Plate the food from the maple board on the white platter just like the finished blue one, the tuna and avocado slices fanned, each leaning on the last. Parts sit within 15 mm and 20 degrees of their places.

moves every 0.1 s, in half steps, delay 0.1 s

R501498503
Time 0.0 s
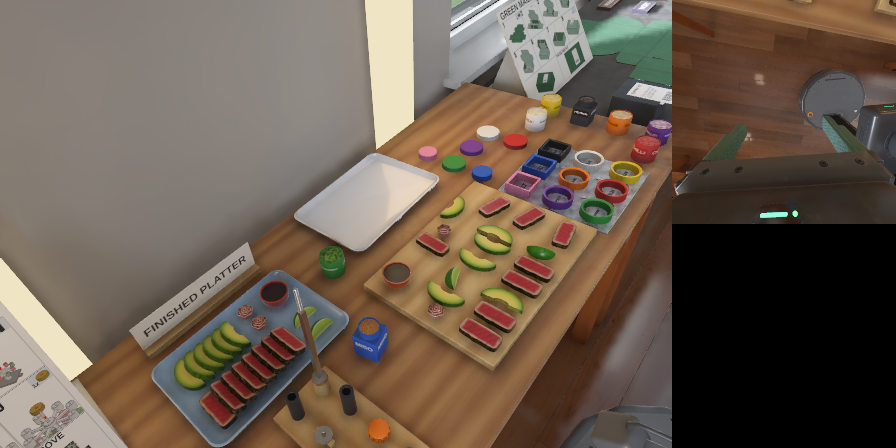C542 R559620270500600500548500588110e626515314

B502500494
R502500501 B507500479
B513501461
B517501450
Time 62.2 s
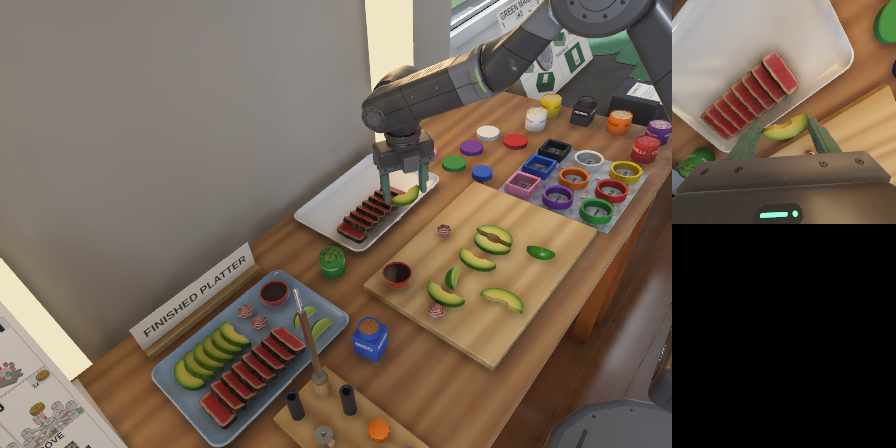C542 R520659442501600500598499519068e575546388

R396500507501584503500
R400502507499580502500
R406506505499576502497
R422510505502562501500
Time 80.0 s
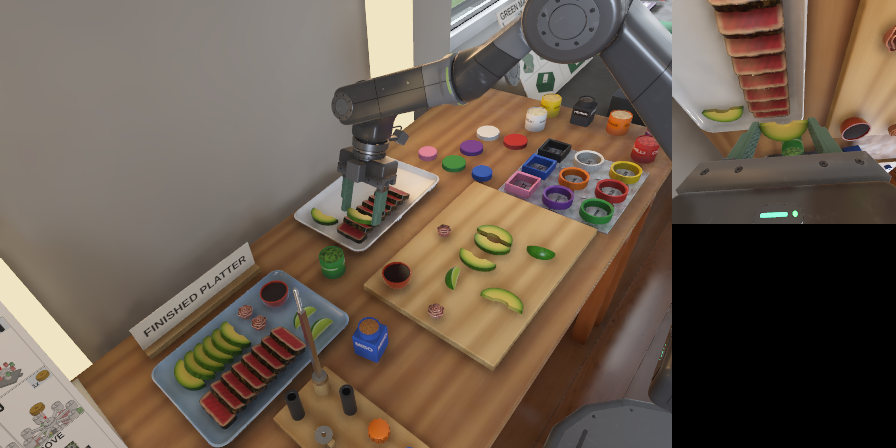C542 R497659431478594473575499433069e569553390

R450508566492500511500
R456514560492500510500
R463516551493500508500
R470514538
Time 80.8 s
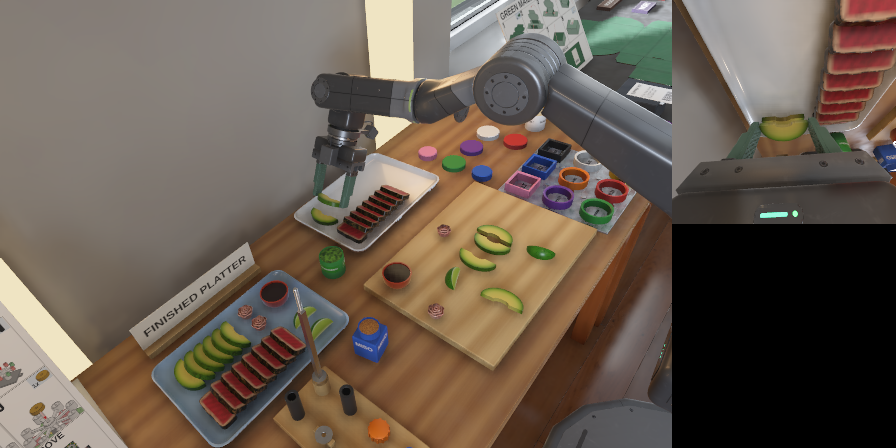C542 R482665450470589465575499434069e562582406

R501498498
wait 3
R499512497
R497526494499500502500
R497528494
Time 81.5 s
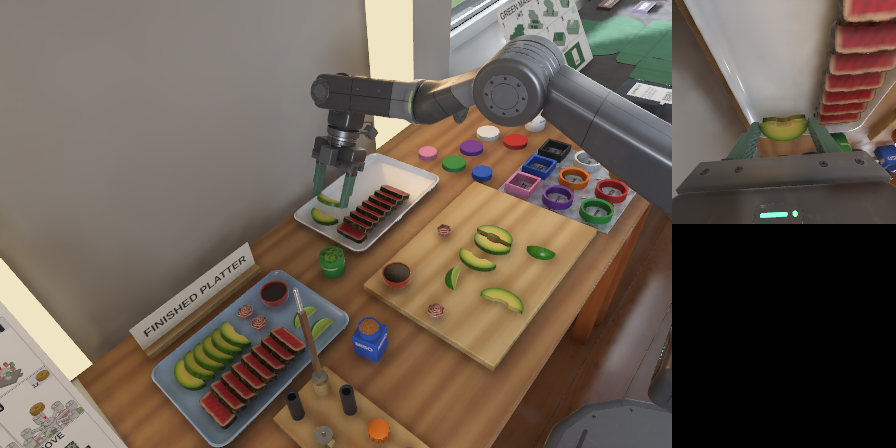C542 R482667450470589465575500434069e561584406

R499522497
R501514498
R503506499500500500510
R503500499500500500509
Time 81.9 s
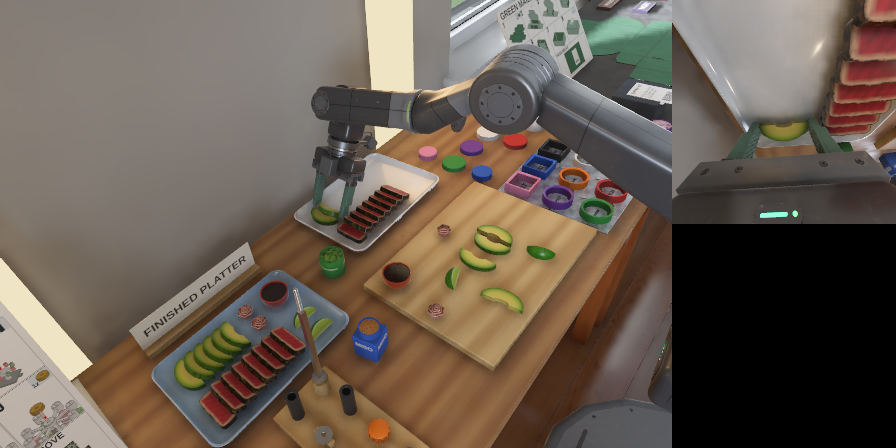C542 R481671449469588465575500434069e560586406

hold
hold
hold
hold
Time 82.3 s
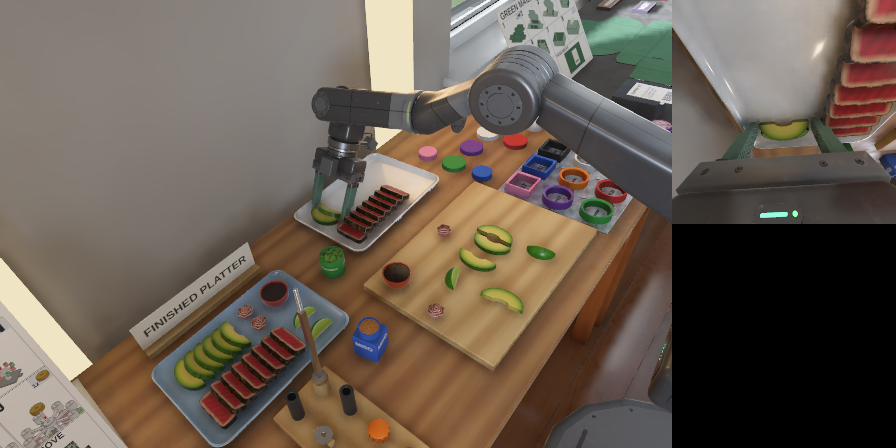C542 R481671449469588465575500434078e560586406

R503496499
R505478503
R512460507
R530448500503500499500
R547448489504500497506
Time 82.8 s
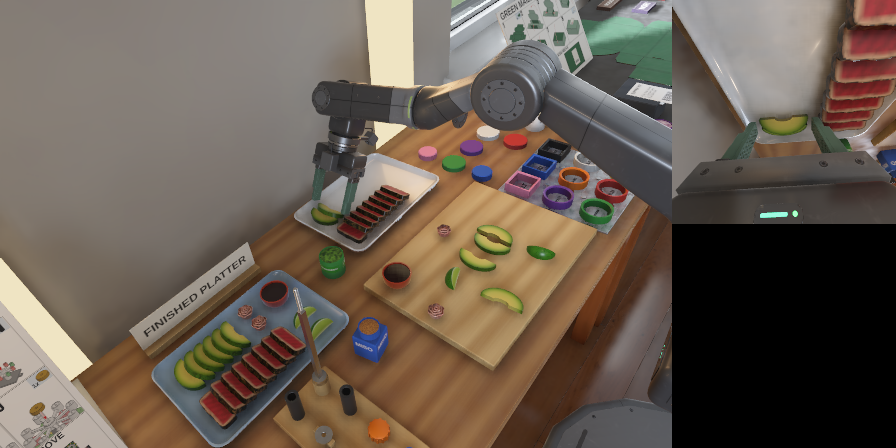C542 R482667450469588465575500434078e561584406

R561460476506500494500
R569480469508502490500
R573492462510502490500
R578496458512500491500
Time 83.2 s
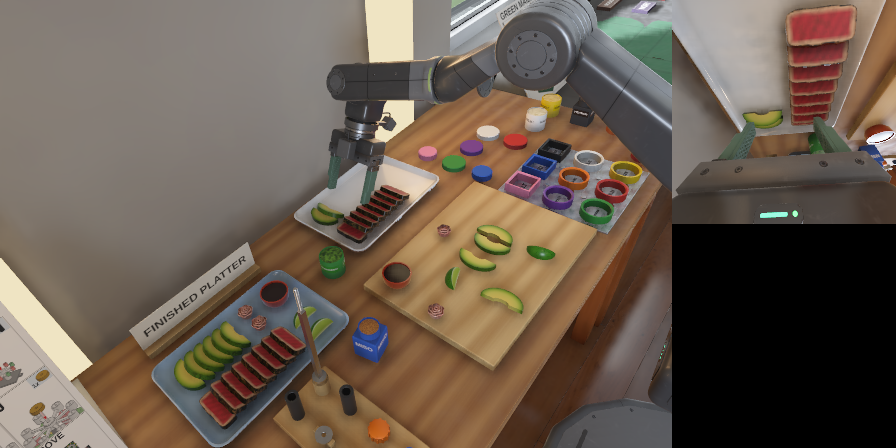C542 R495659446472591469574499433084e568566402

R582498454513500489500
R588498452512500486500
R594498449513500484500
R598498446515502485500
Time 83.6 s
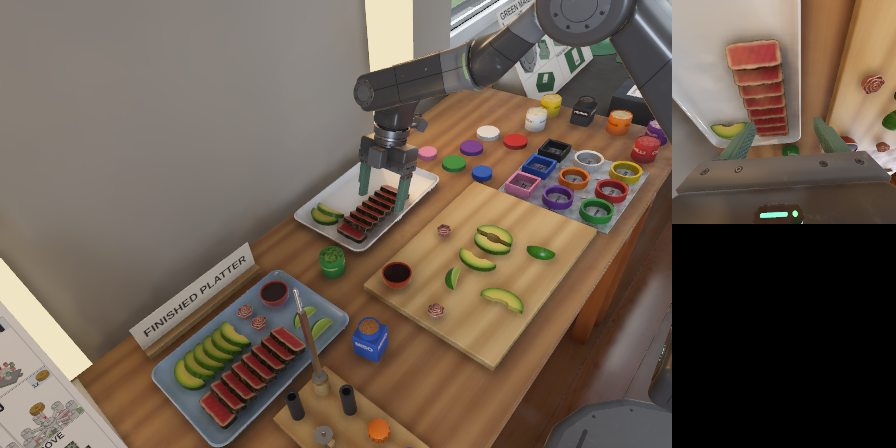C542 R515659436481596479574500433084e578546391

R601498444515502485500
R604500443516502484500
R607502442516502484500
R607504442516500484500
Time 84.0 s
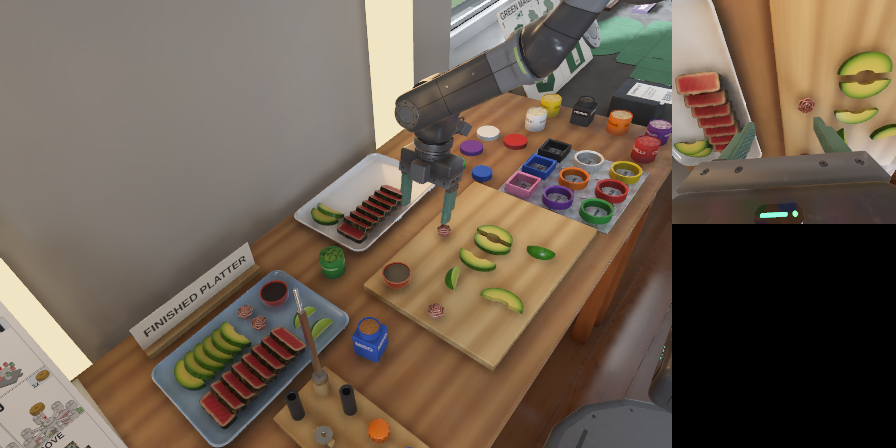C542 R534659425490599489573500432084e585536383

R601508448514500487500
R586512456509500491500
R565512469
R544510478502500496500
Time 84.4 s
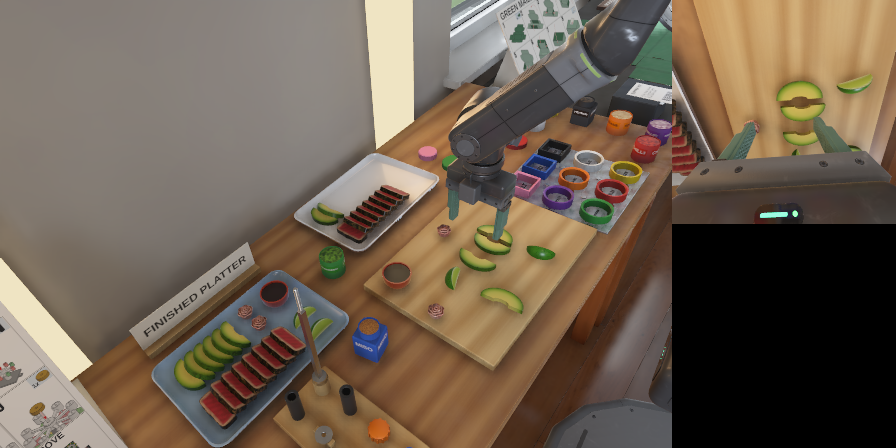C542 R557661413499600499573500431084e593527374

R523506487
R507502495
hold
hold
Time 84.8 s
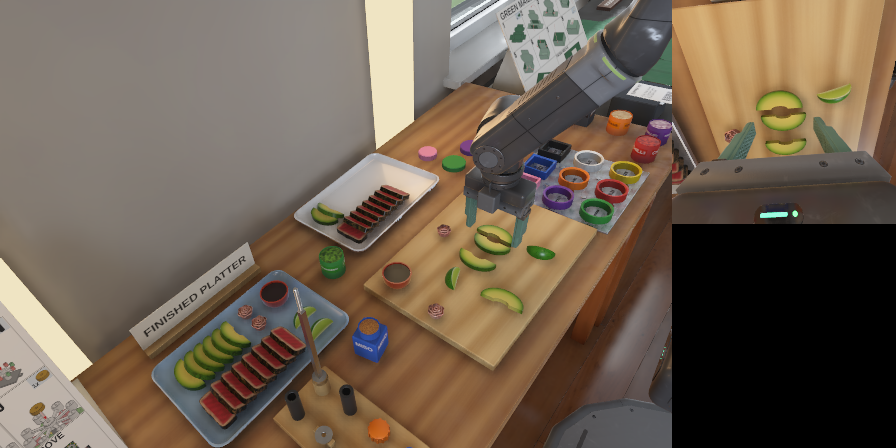C542 R561663411500600500573500431084e594526373

R502518501
R502536501499502502497
R500534500
R501522498
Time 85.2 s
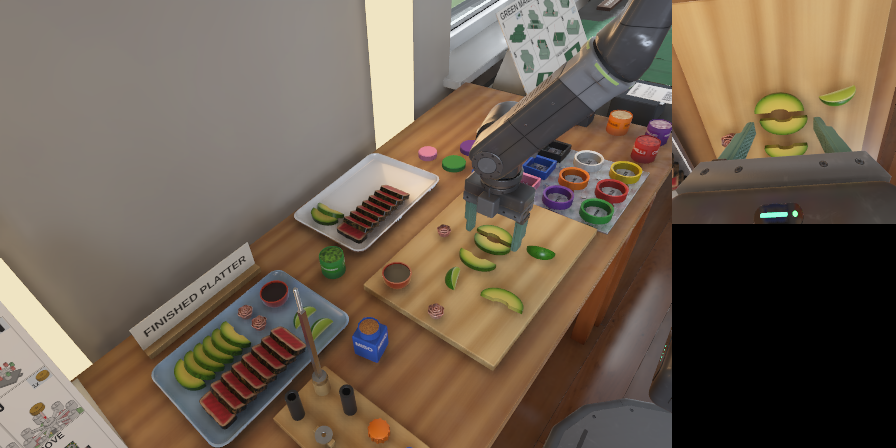C542 R561667412500600500572500431084e591528375

hold
R503502499500500500497
hold
R503500499500500500497
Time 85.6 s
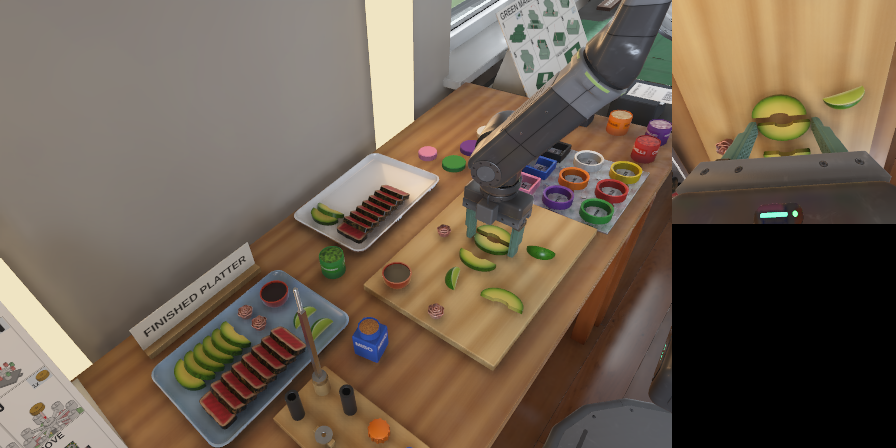C542 R561670412500600499572500431078e589530376

hold
R501498498500500500497
hold
hold
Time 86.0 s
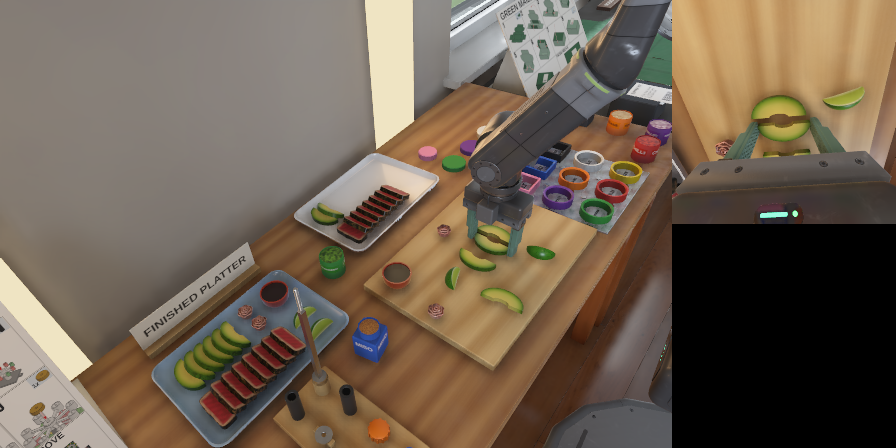C542 R561670412500600499572500431073e589530376

R502498501500500500497
R502496501
R501478498
R496458500
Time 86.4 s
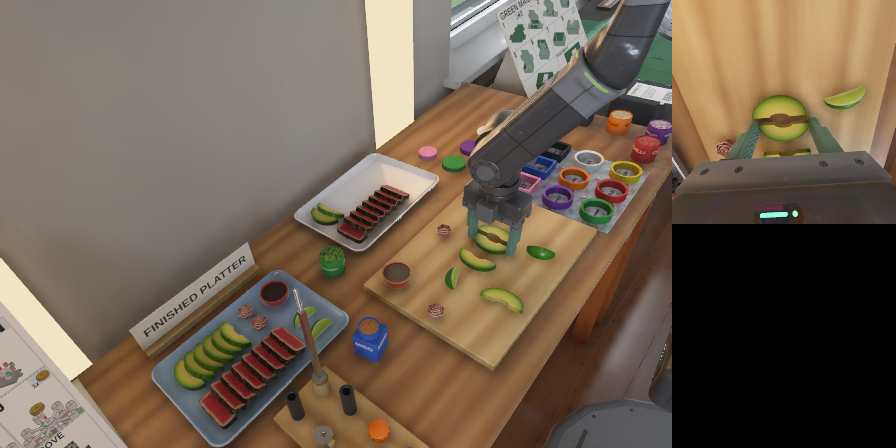C542 R561670412500600499572500431071e589530376

R468450517498500504497
R437456536494500506496
R410474551488498509508
R398490558486498513500
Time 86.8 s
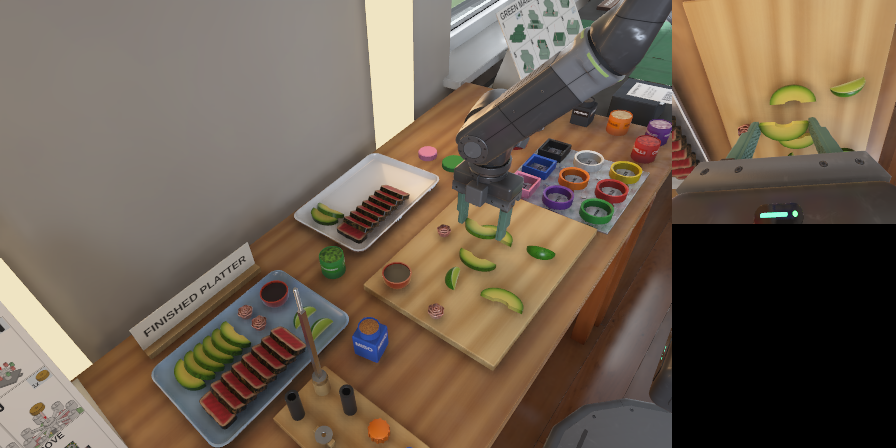C542 R554660415498600497572500431069e592528375

R394498560484498516508
R395498559484498516500
R400498557484498516500
R404498555484500516500
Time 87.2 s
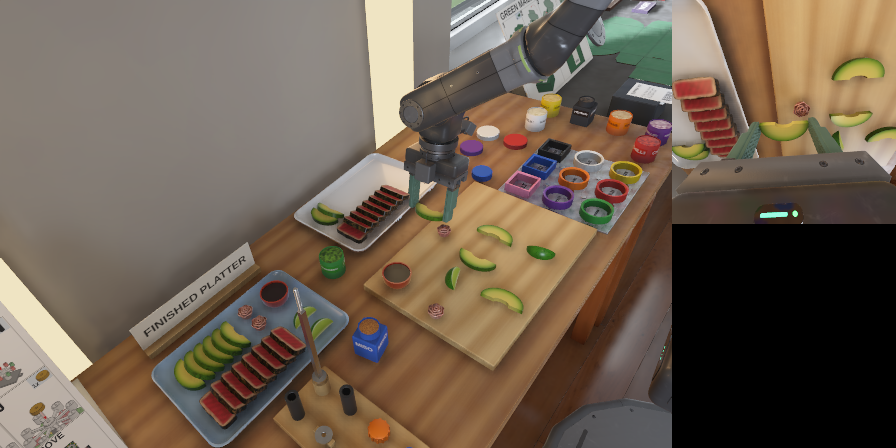C542 R531659428488598486573499432069e583538386

R408500552485500515508
R411500549485498515500
R416502545488498514500
R421504544488500514500
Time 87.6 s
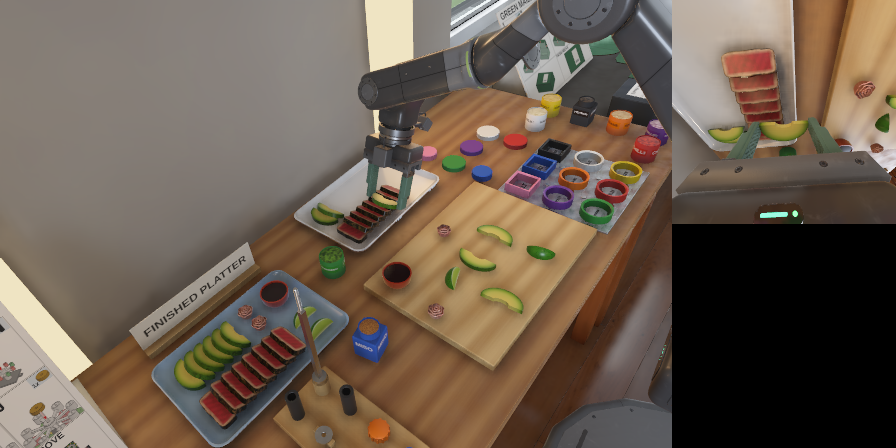C542 R510659440478594474574498433069e575553396

R425508541489500512500
R433512539492500511500
R442516532
R454516525497500505500
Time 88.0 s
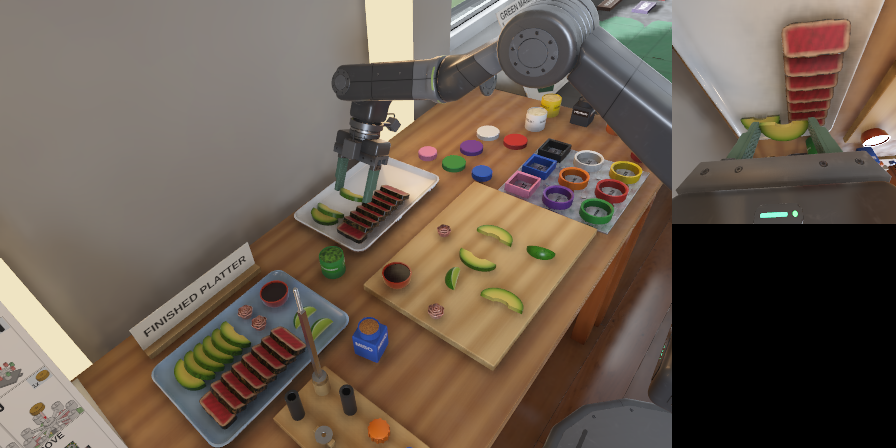C542 R493661449471589466575499434069e567570405

R468512517
R480508512
R491502504
hold
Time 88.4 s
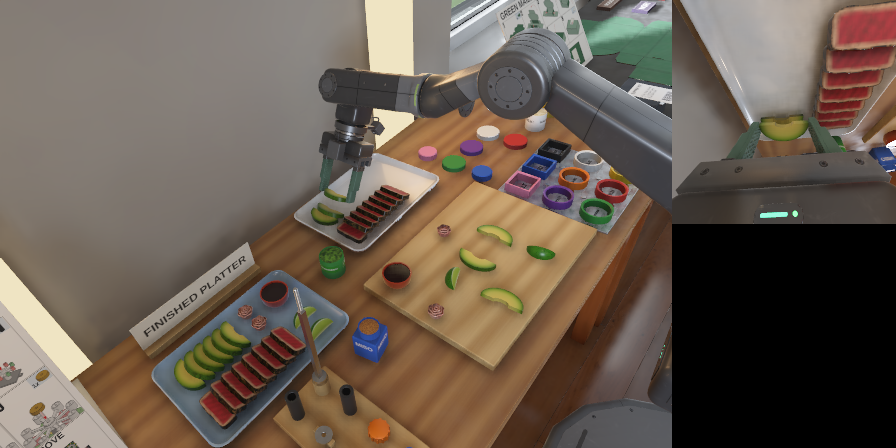C542 R485664453469588465575500434069e563582408

hold
hold
R499512497
R497526494
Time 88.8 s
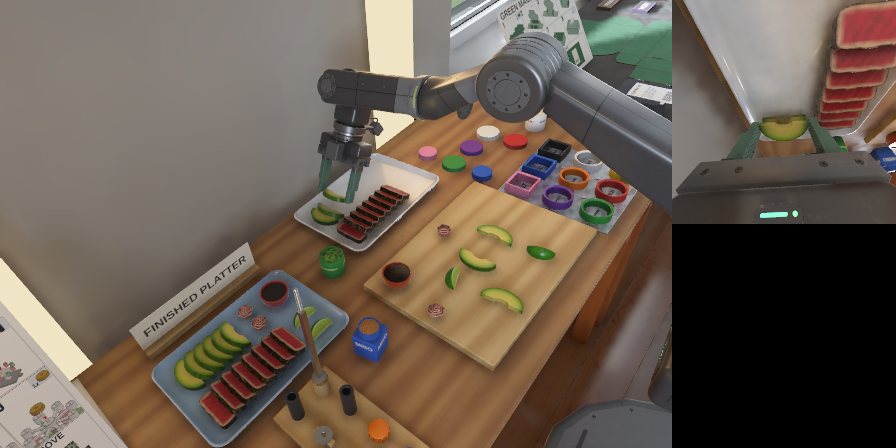C542 R485665453469588465575500434069e563583408

R497530494
R500522496
R503512499
R503506499500500500510
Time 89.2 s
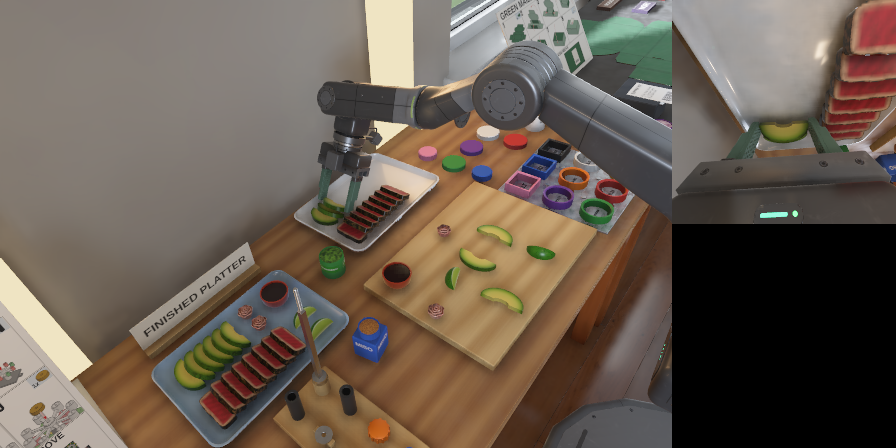C542 R484671453469588465575500434069e562586408

R501502498500500500509
hold
hold
R502496501
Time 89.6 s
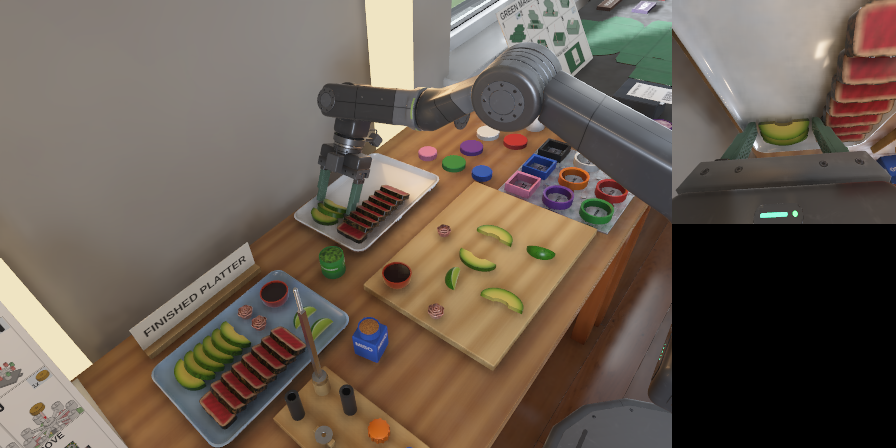C542 R484671453469588465575500434079e562586408

R507478504
R513460505
R527448497503500499500
R542448486505500496505
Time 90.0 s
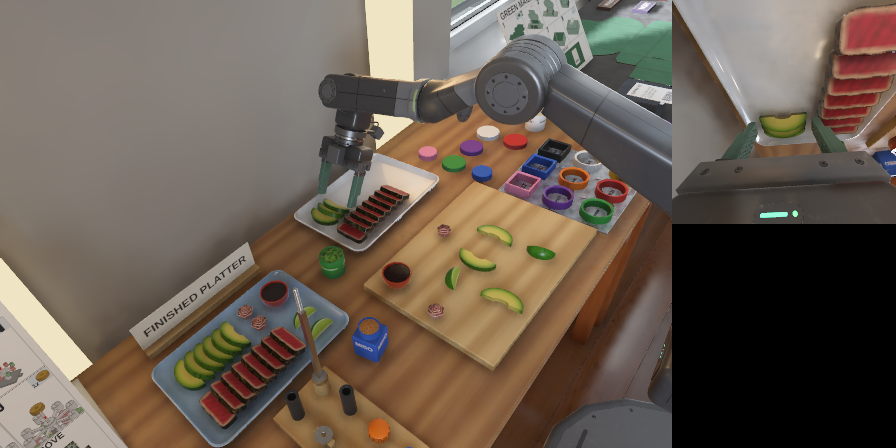C542 R486666454469588465575500434078e563584408

R552460472506500494500
R557480458507502492500
R560492449510502490500
R565496444511500488500
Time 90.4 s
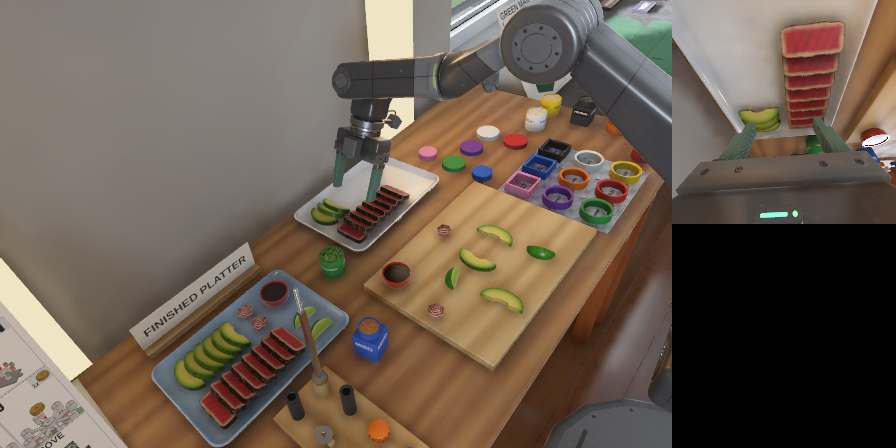C542 R497659447473591470574500433083e569566403

R568498442513500489500
R572498439514500487500
R578498436514502487500
R581498431515502485500
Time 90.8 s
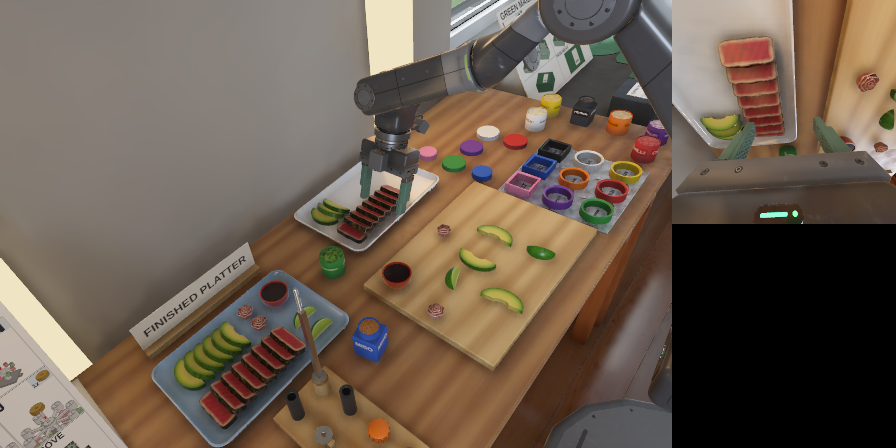C542 R512659434481596479574500433083e575550393

R585498428515502485500
R589500425516500484500
R592502423516500484500
R592504423516502484500
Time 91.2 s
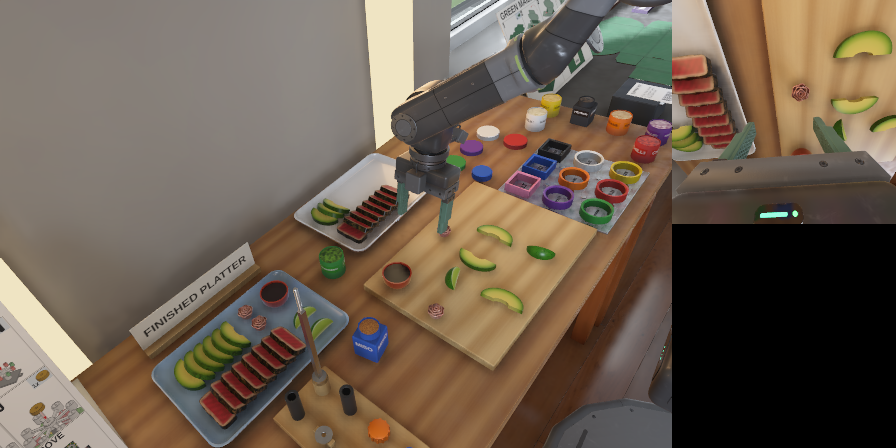C542 R534659416493599492573500432083e584533377

R586508431512502486500
R576512441508500490500
R557512458505500496500
R538510473
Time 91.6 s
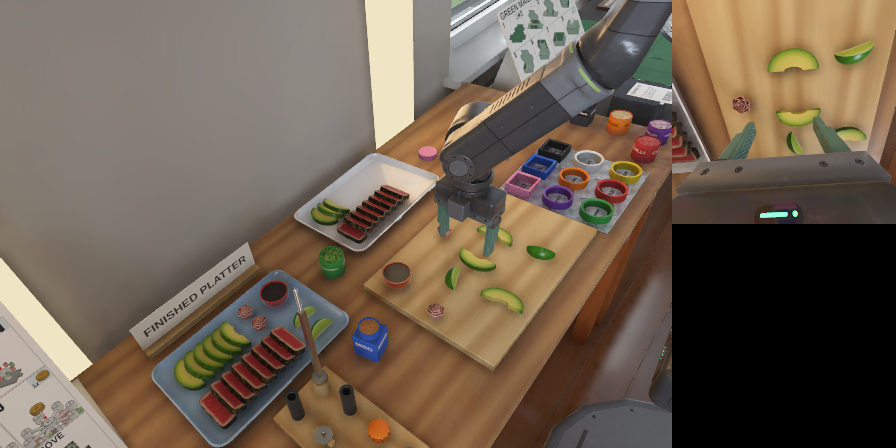C542 R548662405499600499572500431083e588528369

R519506486
hold
hold
hold
R503518499501500498500
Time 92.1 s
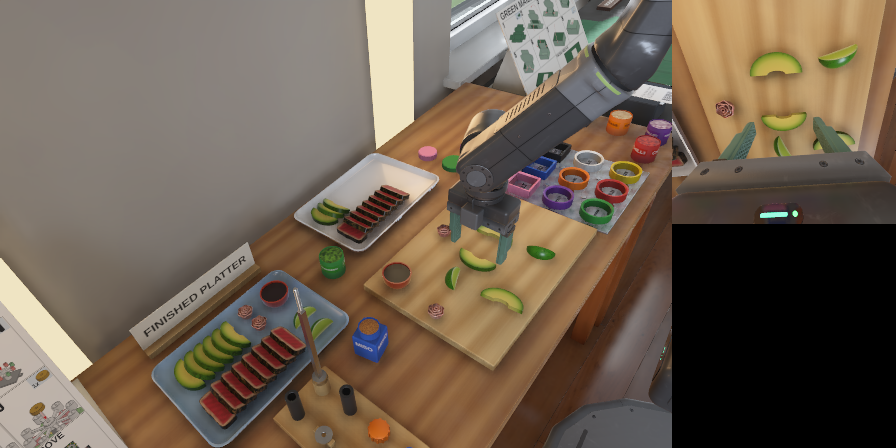C542 R552663402500600500572500431083e590527368

R503534499501500498497
R501534498
R500522500
R503510499
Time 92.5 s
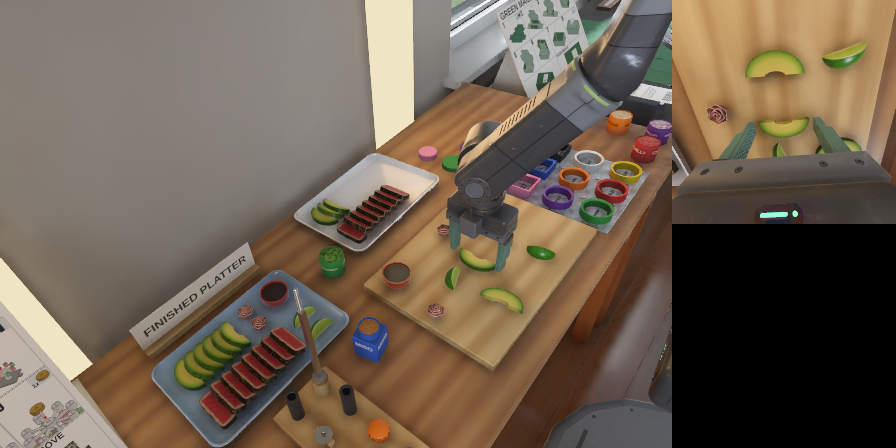C542 R552668402501600500572500431083e586530369

R503502499500500500497
hold
R500498500500500500497
hold
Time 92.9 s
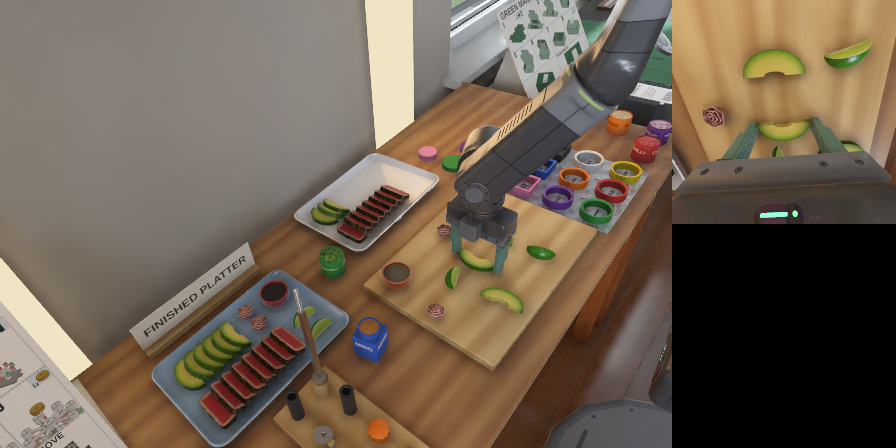C542 R552670402501600500572499431074e584531370

R503498499499500502497
hold
hold
R501498498500502500497
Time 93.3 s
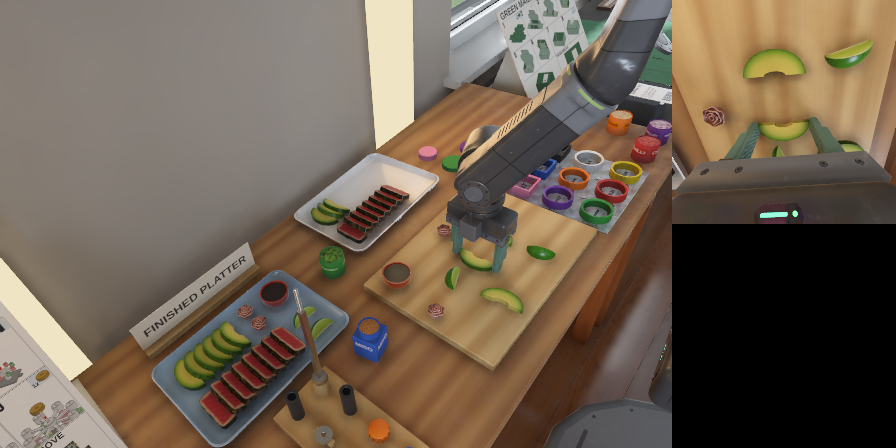C542 R552670402500600500572500431072e585531370

hold
hold
R502478501
R497458505
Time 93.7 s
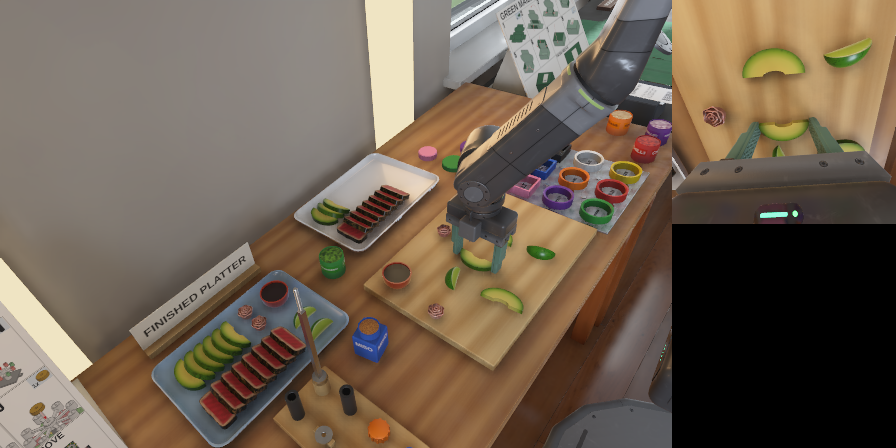C542 R552669402500600499572499430070e586530369

R475450525499498502497
R446456548494498506496
R425474566488500509508
R413490576485500515500
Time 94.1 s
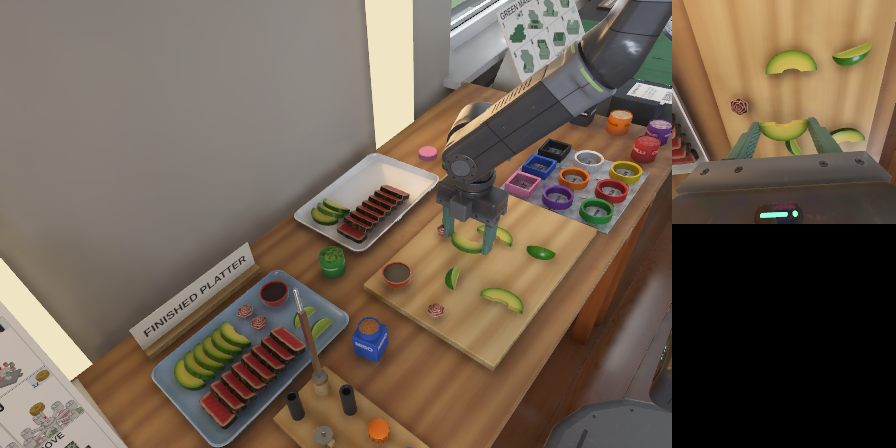C542 R546660407498600498572500431069e588528370

R408498580484498516508
R412498577484498516500
R416498575484498516500
R419498572484498516500
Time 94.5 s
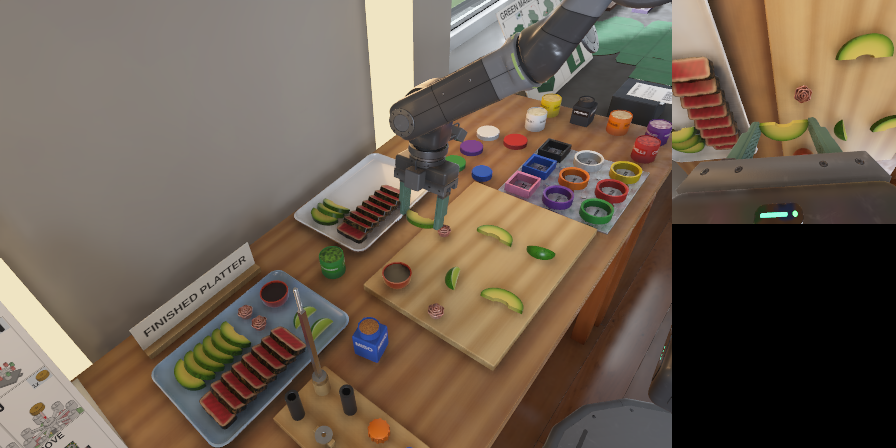C542 R526659424488598486573499432069e581538383

R424498568485498515500
R426500564487500516500
R431502560488500514500
R434504558489500512500
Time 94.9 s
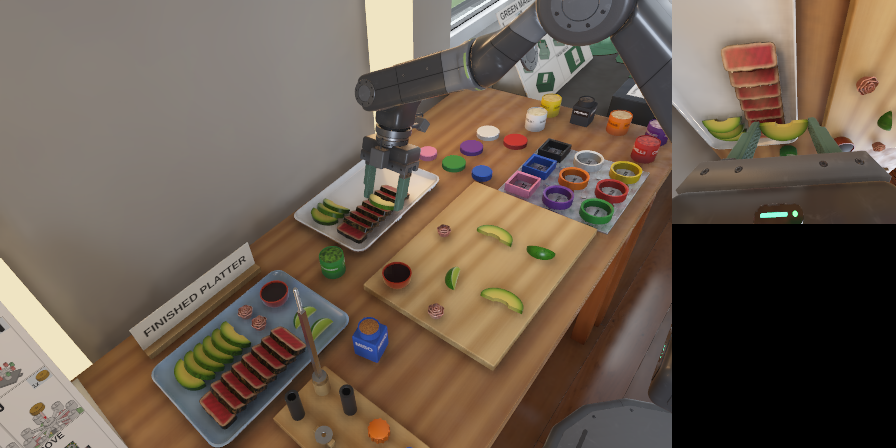C542 R509659439478594474574499433068e574553396

R439508553489498512500
R445514550492498511500
R453516540494500506500
R460514531498502504500
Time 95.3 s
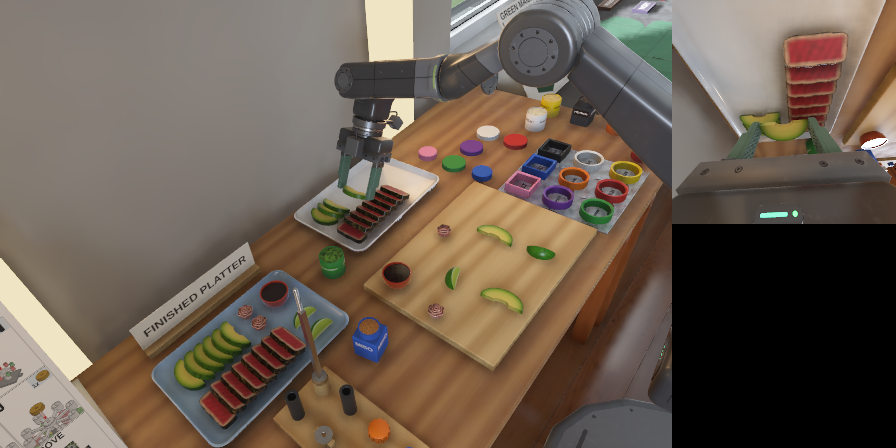C542 R495662451471590466575499434068e568570406

R474510522
R485508515499500502500
R493504508
hold
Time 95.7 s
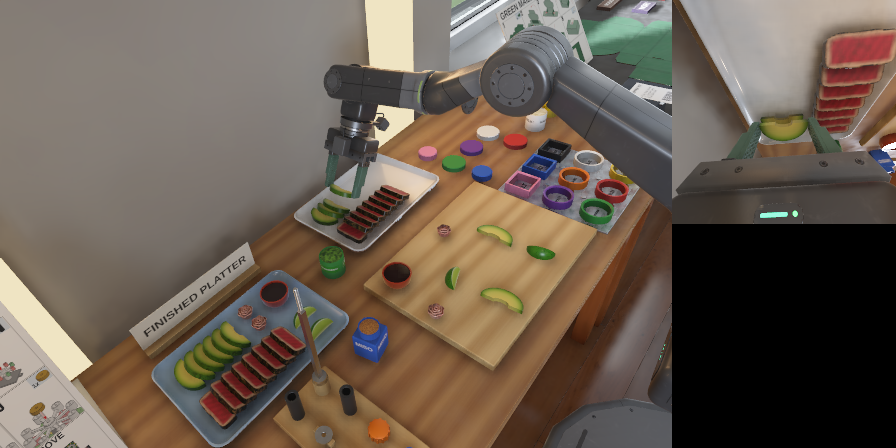C542 R488665457470589465575499434068e565583410

R501496498
hold
hold
hold
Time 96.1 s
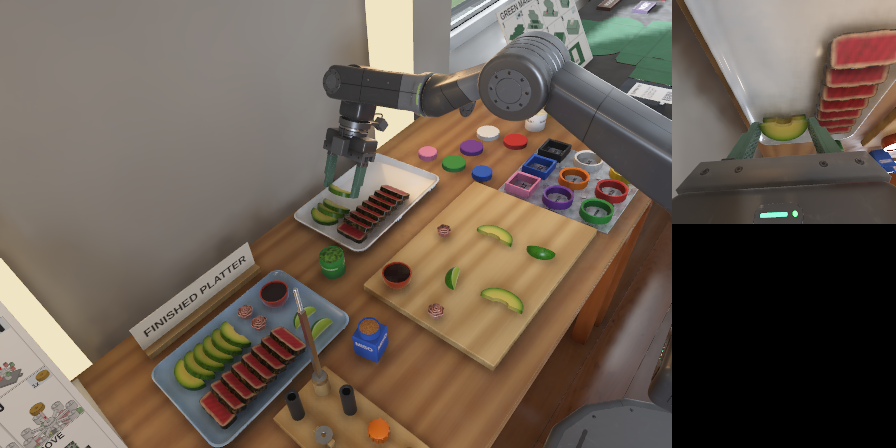C542 R488665457470589465575499434068e564583410

R500514496
R498526495502500501500
R498528495
R499522497
R501514498
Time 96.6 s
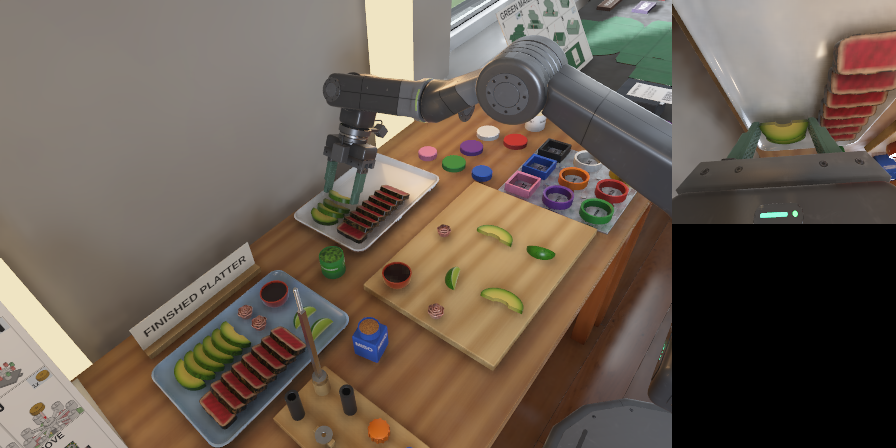C542 R488670456469589465575500434068e564586410

R501506498500500500510
hold
hold
hold
